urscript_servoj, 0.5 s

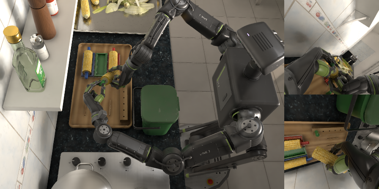R joints 115 24 -112 95 83 -58 -65, 594 -88 169, 83 -30 -47, -21 62 -76, 39, tips 16 23 124, 23 78 125, 6 77 125, -10 43 56, -22 42 51. L joints 68 20 -49 52 135 -54 7, 634 3 233, -35 -93 -6, -93 36 -9, 6, tips 14 -36 124, 24 -55 125, 5 -60 126, -11 -43 56, -22 -42 51. Torso joints 434. Base. Camera 520 642 1227, -6 -51 -86, -100 -1 7
servoj([2.0120, 0.4262, -1.9561, 1.6521, 1.4418, -1.0172, -1.1326]) # right
rq_move(151) # right
set_thumb([0.016, 0.023, 0.124]) # right
set_index([0.023, 0.078, 0.125]) # right
set_middle([0.006, 0.077, 0.125]) # right
set_ring([-0.010, 0.043, 0.056]) # right
set_little([-0.022, 0.042, 0.051]) # right
servoj([1.1858, 0.3408, -0.8495, 0.9045, 2.3544, -0.9384, 0.1137]) # left
rq_move(238) # left
set_thumb([0.014, -0.036, 0.124]) # left
set_index([0.024, -0.055, 0.125]) # left
set_middle([0.005, -0.060, 0.126]) # left
set_ring([-0.011, -0.043, 0.056]) # left
set_little([-0.022, -0.042, 0.051]) # left
set_torso([0.434])
set_base([0.000, 0.000, 0.0000])

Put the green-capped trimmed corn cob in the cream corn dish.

servoj([2.0135, 0.4250, -1.9540, 1.6519, 1.4420, -1.0170, -1.1328]) # right
rq_move(191) # right
set_thumb([0.017, 0.054, 0.114]) # right
set_index([0.022, 0.061, 0.122]) # right
set_middle([0.006, 0.063, 0.121]) # right
set_ring([-0.010, 0.042, 0.056]) # right
set_little([-0.021, 0.042, 0.051]) # right
servoj([1.1882, 0.3379, -0.8482, 0.8976, 2.3520, -0.9431, 0.1135]) # left
rq_move(255) # left
set_thumb([0.015, -0.058, 0.115]) # left
set_index([0.022, -0.046, 0.122]) # left
set_middle([0.006, -0.046, 0.118]) # left
set_ring([-0.011, -0.043, 0.055]) # left
set_little([-0.021, -0.041, 0.051]) # left
set_base([0.000, 0.000, 0.0001])
